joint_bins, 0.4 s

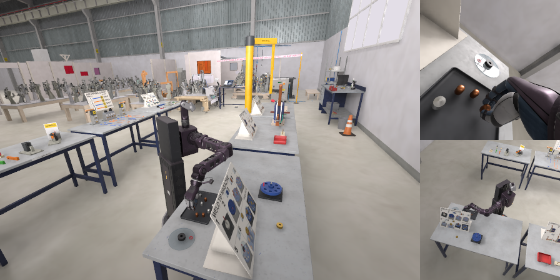R joints 114 80 73 87 -84 -48 -16, -242 -609 37, 0 0 -100, -91 -41 0, 9, tips 13 28 104, 20 49 106, 5 50 105, -9 34 52, -18 33 47. Torso joints 562. Base. Camera -630 -1393 743, 51 78 -35, 83 -56 -4

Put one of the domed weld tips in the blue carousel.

120 86 116 187 137 104 88 0 128 128 128 128 128 128 128 128 128 128 128 126 127 128 126 128 128 128 128
